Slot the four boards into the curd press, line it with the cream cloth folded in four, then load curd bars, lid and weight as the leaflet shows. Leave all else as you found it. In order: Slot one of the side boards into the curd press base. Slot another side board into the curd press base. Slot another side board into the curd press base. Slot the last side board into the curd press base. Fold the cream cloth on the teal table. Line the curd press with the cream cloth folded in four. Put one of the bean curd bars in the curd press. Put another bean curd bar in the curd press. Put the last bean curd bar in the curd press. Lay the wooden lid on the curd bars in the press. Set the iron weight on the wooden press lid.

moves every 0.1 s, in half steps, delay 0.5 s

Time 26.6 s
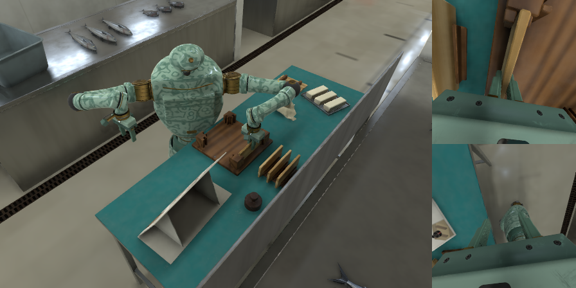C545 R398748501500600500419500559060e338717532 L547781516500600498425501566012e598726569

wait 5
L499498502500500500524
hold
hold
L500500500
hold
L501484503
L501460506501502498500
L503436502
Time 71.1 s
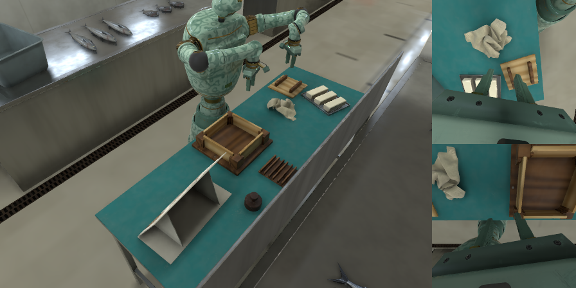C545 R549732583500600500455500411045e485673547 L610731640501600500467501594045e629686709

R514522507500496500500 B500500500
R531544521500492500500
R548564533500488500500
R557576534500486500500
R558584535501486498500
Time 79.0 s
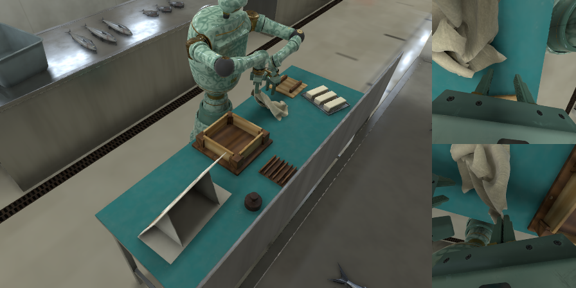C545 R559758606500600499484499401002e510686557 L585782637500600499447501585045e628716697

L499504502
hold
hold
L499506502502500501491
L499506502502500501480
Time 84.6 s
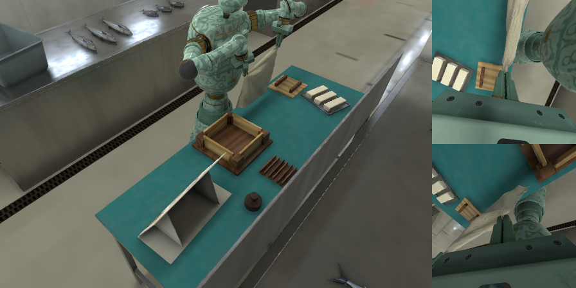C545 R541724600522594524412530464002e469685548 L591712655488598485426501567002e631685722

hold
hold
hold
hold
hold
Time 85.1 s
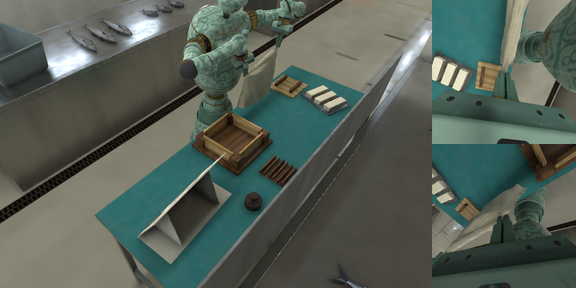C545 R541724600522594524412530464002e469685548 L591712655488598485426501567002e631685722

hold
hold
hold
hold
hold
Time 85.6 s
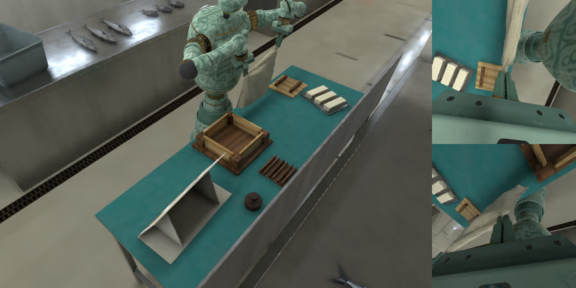C545 R541724600522594524412530464002e469685548 L591712655488598485426501567002e631685722

hold
hold
hold
hold
hold
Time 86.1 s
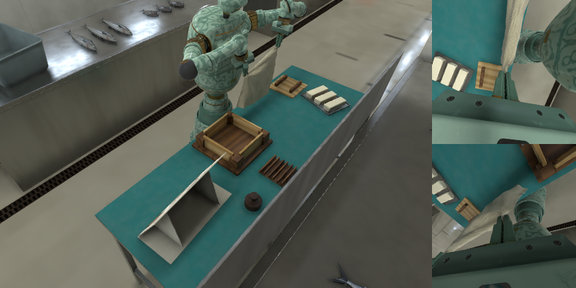C545 R541724600522594524412530464002e469685548 L591712655488598485426501567002e631685722

hold
hold
hold
hold
hold
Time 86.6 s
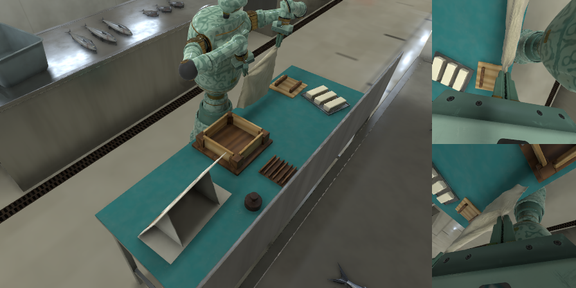C545 R541724600522594524412530464002e469685548 L591712655488598485426501567002e631685722

R508524491498496499500 L508522491501500498500
R517548482496490499500 L518544481505498496500
R526560472493486500500 L530556470505498496500
R535562463494484501500 L540558462504498498500
R541558460496484502500 L547556459504500501500
R547552459498484503500 L551552457506500502500
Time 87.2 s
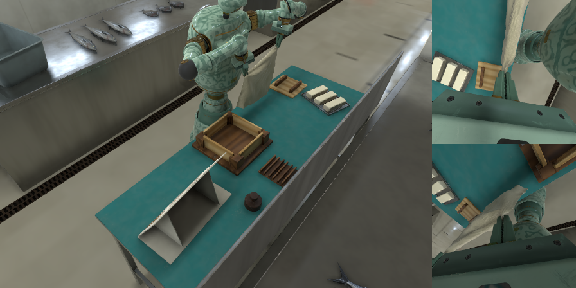C545 R541725600522594524412530463002e469685548 L591712655489598485426501567002e631685722

R549548456501484503500 L553550454508500503500
R549548456501486503500 L553548454505500503500
R549546456501486503500 L553546454505500503500
R548544458501486503500 L555546455506500502500
R548546458499486502500 L555548455506500502500e496522456
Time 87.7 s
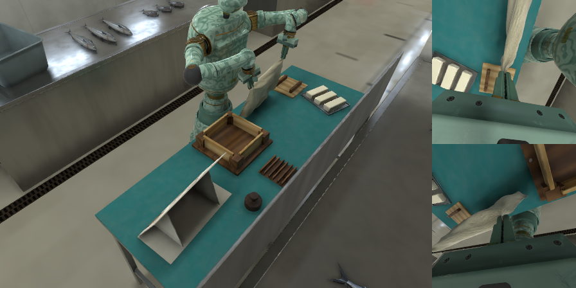C545 R550741591518596524418528450002e474691547 L601727646489599491425498566002e632691717

R549546456499486502500 L553548454505500503500
R551546457499486504500 L554548452505500503500
R549546456499486504500 L554546452505500503500
R543540462499488502500 L549540461503500502500
R536532469499490502500 L540532467503500499500
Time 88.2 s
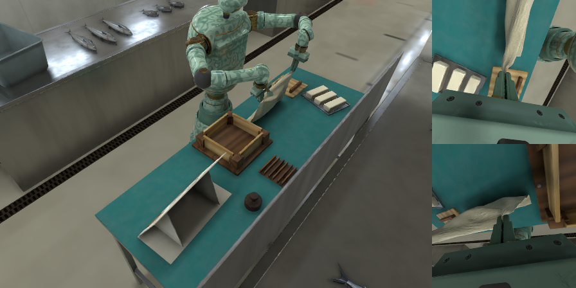C545 R564754580511596527425526439002e486696547 L616741633486599498426491566002e632695708

R520516482 L522518481
R507504493498498499500
L502498501500498500500
hold
hold
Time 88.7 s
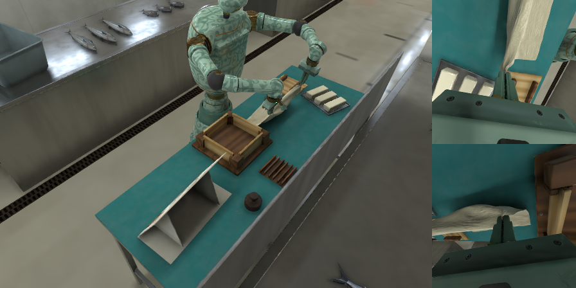C545 R577766569504596529432524430002e501700551 L629754622482598503426484566002e629700693

hold
R497498501
hold
hold
R489506502495500497500 L480508508496498492500
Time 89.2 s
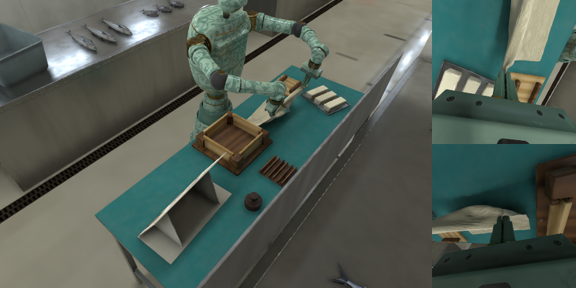C545 R578768567504596528433523429002e505702553 L631755620482598503426484565002e628700690

R476514503489500495500 L460520516490496486500
R468518505484500492500 L445528523488496482500
R466520504482500490500 L440530524486494481500
R466522504482500490500 L437534525485494480500
R467522506482498490500 L437532525485494480500
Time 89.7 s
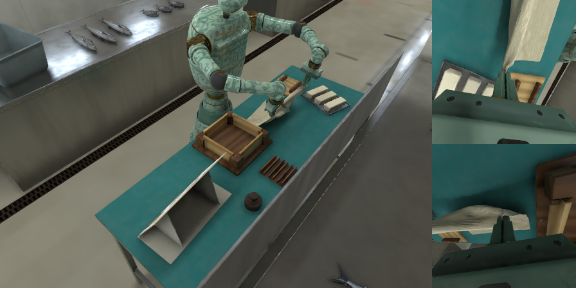C545 R578768567504596528433523429002e505702553 L631755620483598503425485565002e628700690

R470520509486498493500 L443532527485494483500
R473520511489500495500 L448534527489494485500
R478518511494500501500 L455534527493496488500
R479516513498500506500 L460530526498498492500
R479516513500500507500 L464530528501500496500e495524507
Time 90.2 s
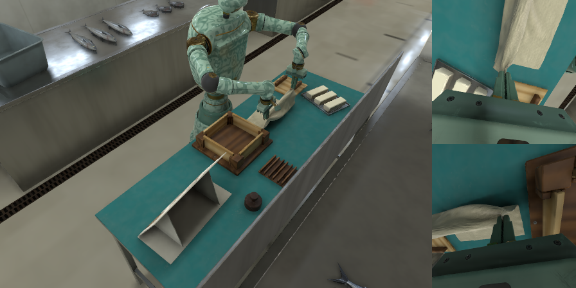C545 R570774568512598513435518426002e494703549 L616764626501599489422507562002e630707702

R481514514501500506500 L465532530501500496500
R483514515501500506500 L467532531499500494500
R483516515501500506500 L465532530497500493500
R483516515503500507500 L468532529499498494500e498510496
R485512511501500506500 L473526525499498494500e500500490
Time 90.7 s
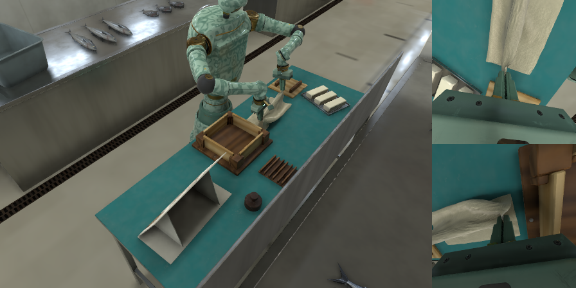C545 R563779571513599506436513425002e489704548 L603772633513598482421521558002e630713707

R491506506499500504500 L483516515e500496493
R496502502 L494504505501500498500e499498497
R499500502
hold
hold
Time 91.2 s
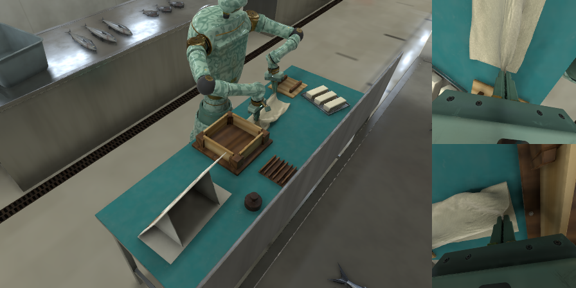C545 R559783575507599508435511425002e489706548 L594781640518597481422526557002e629719708

hold
R493502507509500511500 L499504502
R485504511520500524500 L499510502e502494494
R484506513525500527500 L499512502e501490491
R485506514524500526500 L499510502501500498500e500494493
R485510514520500524500 L499512502e499500494
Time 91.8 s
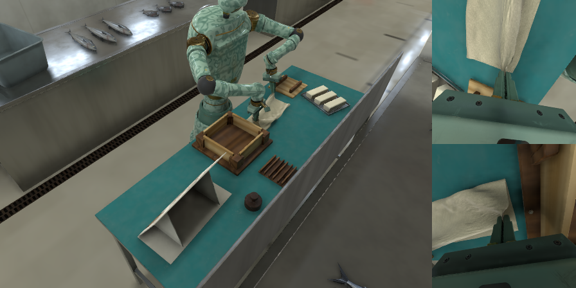C545 R558784575506600508435510425002e490706548 L593783642519596481422526557002e629719707

R489516512518500520500 L499516502
R496522502511500512500 L501516498
R503524495501500503500 L502516497498500499500
R512520489491500489500 L502514497
R521516483481500478500 L503514499
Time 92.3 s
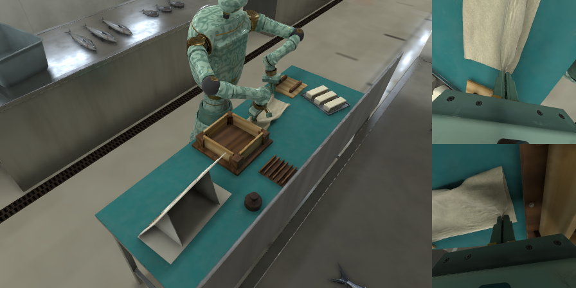C545 R555785578486596526433510427002e495707550 L593785642520596482422527557002e629718705

R525510478475500473500 L504512498
R524508480476500474500 L505510496
R515504489485500483500 L502506497
L500502500
hold
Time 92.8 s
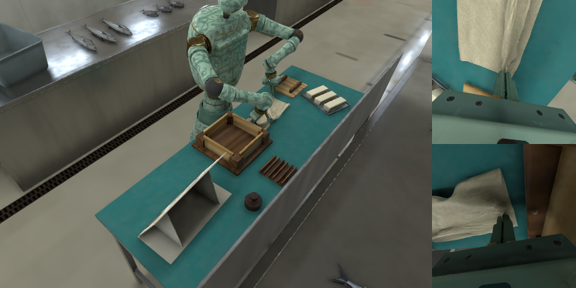C545 R556791578484595528433510427002e499711552 L593790641520596481423527557002e628720705

hold
hold
R506498495498500496500 L505498496
R514498490494500491500 L508500491
R516500487491500489500 L510500490
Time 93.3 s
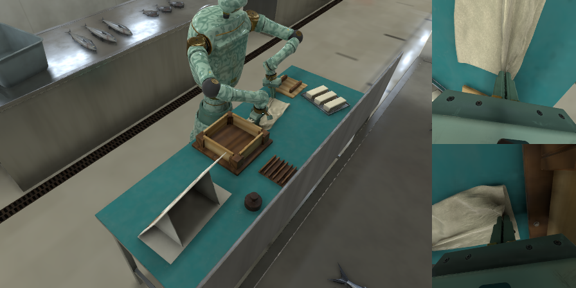C545 R560793574499599514434510425002e495711550 L594792640520596481423527557002e628721705

R515500489491500492500 L510500490
R510498492 L506498495
R504498498497500498500
hold
hold
R498500499500500500522 L500500500500500500522
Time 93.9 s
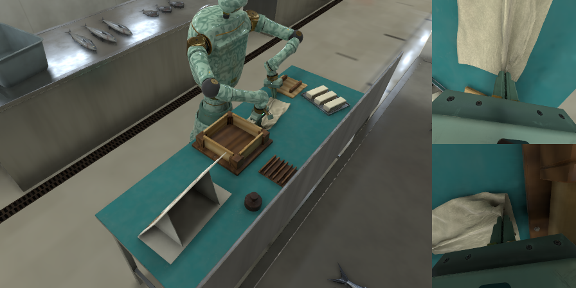C545 R563793572505599510435511425002e495711550 L596792639520596481423527557002e628721705

R497500498
L499498502
R497496501 L496496502
R495488497499500502500 L494488505
R493476493496500502516 L489480509502500501516
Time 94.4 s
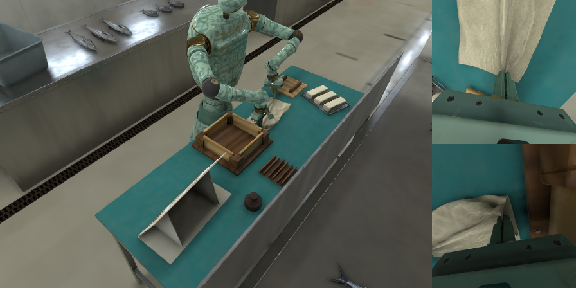C545 R564793572507599508435510425002e495711550 L596792638520596481423527557002e628721705

R492462494494500505500 L487466513505500503500
R491450499493500507500 L489452512507500507500
R494440505494500505500 L499440504513500516500
R495434511495500504500 L508434498520500521500
R495438511497500505500 L512436496520500521500
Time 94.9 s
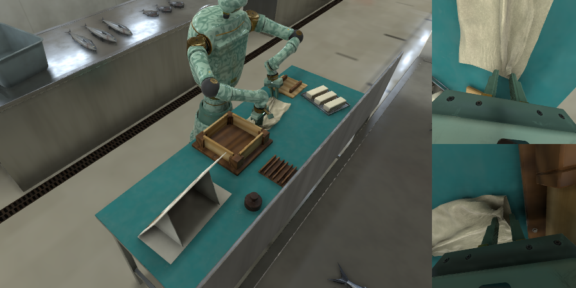C545 R563791570506600507435509425037e494710550 L596790639520596481423527557037e628720705

R496448509497500505500 L509446497516500518500
R498470506 L504468498511500512500
hold
hold
L500500500
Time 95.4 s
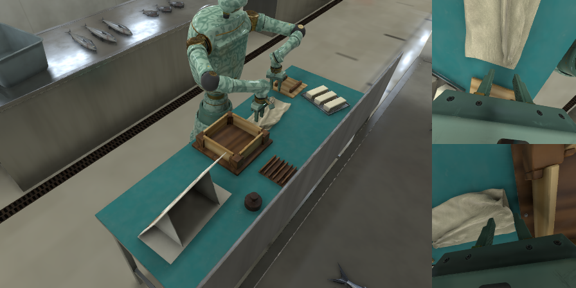C545 R561776571502600502434502425040e494701549 L595776640508599493420511559040e630712705

R501500506 L502500497498498499500
R503504524500498500500 L515498479498484499500
R504508547 L529496454499466502500
R509514569500496500500 L542496432499448502500
R512518586 L550496416500434500500
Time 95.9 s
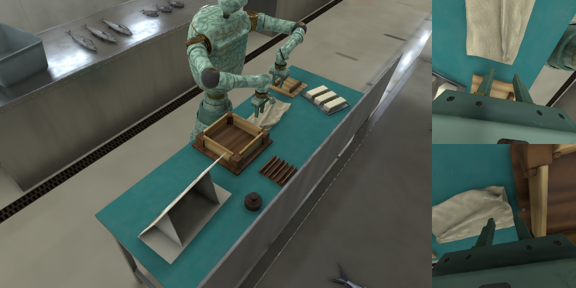C545 R561771572500600500434500424040e495696549 L596770640501600499420501560040e631708704

R513518594500496500500 L545500405498426499500
R512518596500496500500 L532504400498422499500
R511520594500496500500 L505512404500416500500
R510522592501496498500 L479520410503412502500
R508532573501496498500 L454528418505412503500
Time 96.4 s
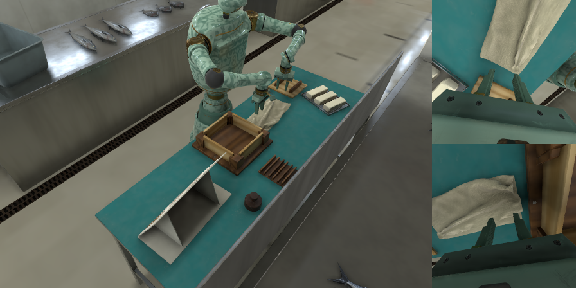C545 R562774584500600500436500423040e499698551 L603770628500600499406501533040e629709698

R507542553 L441536423503414502500
R502546528 L445542438503432502500
R500544510 L460548456502452501500
R500528500 L478552475500474500500e463540477
L491550492
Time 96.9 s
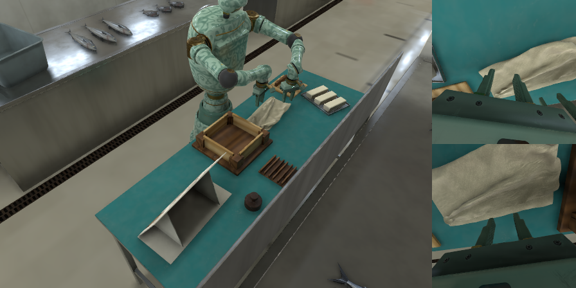C545 R566779609500600500439500421040e515703558 L606773603498600501409499458040e620713677

L498532499
hold
R499498502
hold
R499502502 L499500502
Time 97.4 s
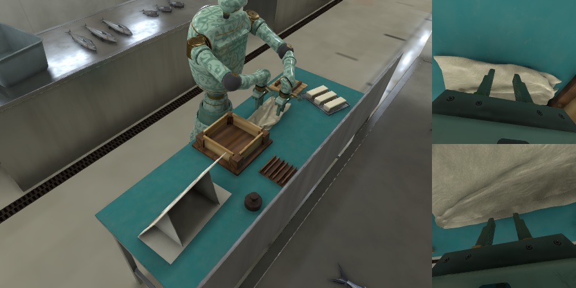C545 R566790614500600500439500420040e520710563 L595786591495600503438499422040e606723662

R502514501 L497510508501498498500
R503524499497502501500 L493518514
R500526500 L494520513500498500500
R499522502 L496520509500498500500
R500512500 L497518505
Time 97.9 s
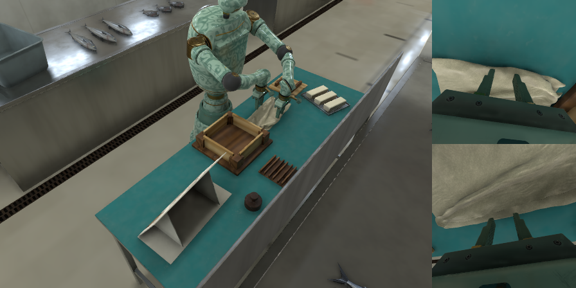C545 R566789614500600500439500420040e520710563 L595789591495600502438499422040e604725662

L499516502
hold
hold
hold
hold
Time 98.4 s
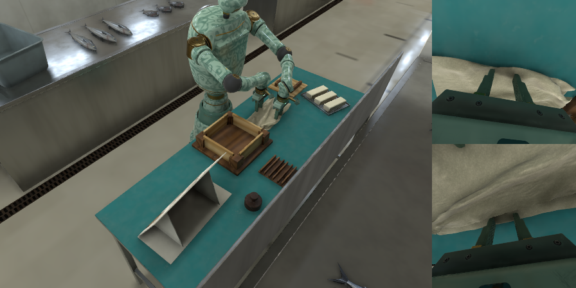C545 R567795614500600499439499421039e521714564 L594794594496600503439500421040e605728664

R499506497500500500492 L500508500500500500490
R499506497500500500490 L500508500500500500490
R498506499499500502490 L500506500501500503490
R500504500499500502490 L500506500501500503490
R498506499500500500490 L499506502500500500490
R498506496500500500490 L499508502500500500490
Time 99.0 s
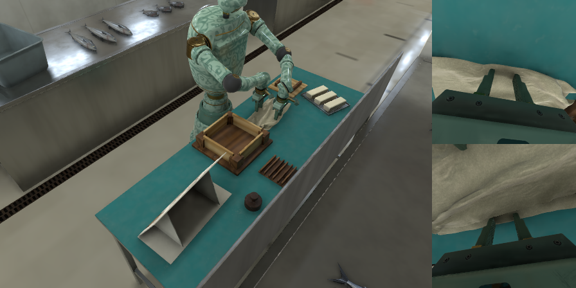C545 R567795614500600499439500421038e521714564 L594794594496600503439500421040e604729664

R498506496500500500493 L500506500500500500494
R498504499499500502494 L499506502500500500494
R498506499
R500504500
R498486499 L500488500
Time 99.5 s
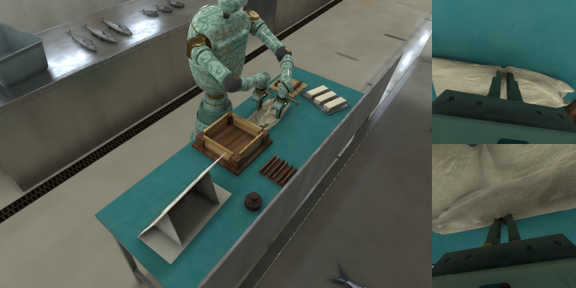C545 R567795614500600500439500421014e521714564 L594794594496600503439500421013e604729664

R498466499500500500495 L500466500
R500450500 L500452500502500501495
R499452502 L496452502
R499470502 L499468502
hold
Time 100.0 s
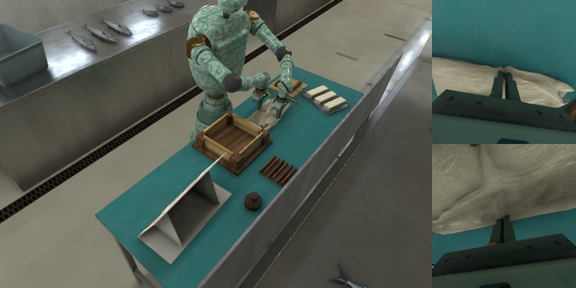C545 R567795614500600499439499421003e521713564 L594794594497600503439500421006e604729664

R500498500
hold
hold
hold
hold
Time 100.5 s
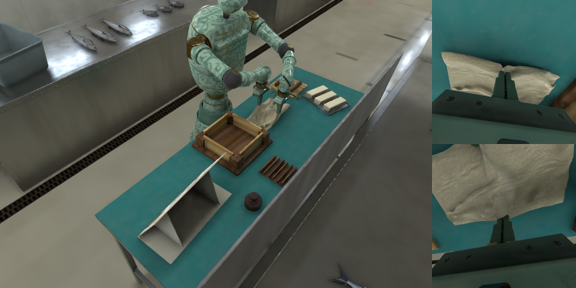C545 R567785614500600499439499421002e521707563 L594784594496600503439500421002e607724664

hold
R499502502
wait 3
R500474500 L499474502
R500446500 L499446502
R499424502e495460494 L499424502
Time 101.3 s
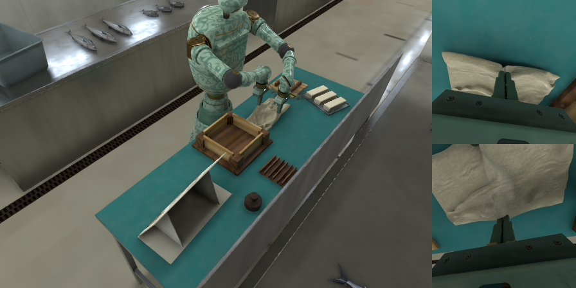C545 R567785614500600499439499421002e521707563 L594785594496600503439500421002e607723664

R499412504 L498412503
R500408507 L502408508
R501410513 L505410518
R505410525498494499500 L509412533499494502500
R508414537498488496500 L512414547499488502500
R512420547498484496500 L519420561502486501500
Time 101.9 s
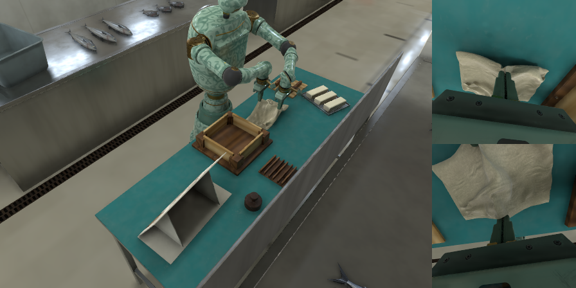C545 R567775614500600499439499421002e520701562 L594775594496600503439500421002e609718664

R512428554498484496500 L522428571503484502500
R514432558498484496500 L521432575502482501500
R515432559498482496500 L522434578502482501500
R515432559498482496500 L524434579501482503500
R514434558498482496500e523462545 L525434577501482503500
